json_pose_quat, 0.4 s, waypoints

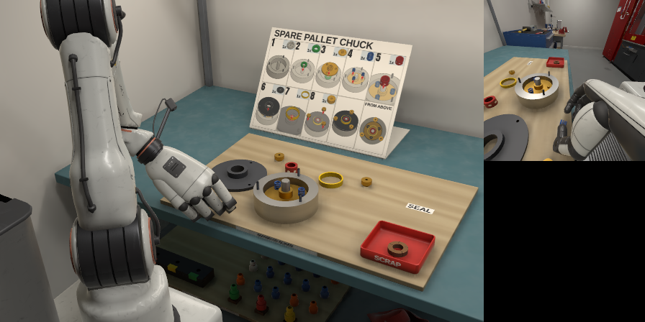R 461 87 33, 48 -15 -87, -30 -95 0, 16, tips 24 40 154, 24 93 156, 9 62 106, -14 57 94, -30 55 85. Base. Camera -450 -595 776, 72 49 -49, 53 -85 -6
{"arm": {"position": [0.461, 0.087, 0.033], "rotation": [0.040, 0.955, -0.145, 0.256], "gripper": 0.016, "thumb": [0.024, 0.040, 0.154], "index": [0.024, 0.093, 0.156], "middle": [0.009, 0.062, 0.106], "ring": [-0.014, 0.057, 0.094], "little": [-0.030, 0.055, 0.085]}, "base": [0.000, 0.000, 0.000]}

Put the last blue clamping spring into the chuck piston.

{"arm": {"position": [0.462, 0.086, 0.012]}}
